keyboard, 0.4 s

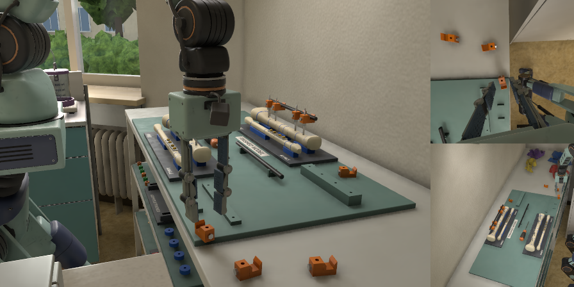R -16 279 577, 0 100 0, -86 0 -51, 40. Base. Camera 357, 0 29 96, 100 0 0

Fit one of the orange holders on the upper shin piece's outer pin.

> f13 w1
